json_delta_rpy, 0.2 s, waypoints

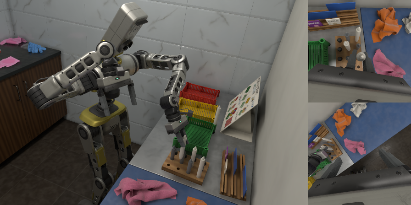R 408 -331 441, 42 -7 -91, -17 -98 0, 110. L 563 -62 186, 58 -3 -82, -6 -100 0, 19. Base. Camera 920 -898 936, -47 71 -52, 80 59 9

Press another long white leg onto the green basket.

{"right": {"position": {"x": -0.1, "y": 0.2, "z": 0.4}}, "left": {"position": {"x": 0.4, "y": 21.6, "z": 43.8}, "rotation": {"roll": -0.3, "pitch": 0.1, "yaw": 0.3}, "grip": 0.00}}
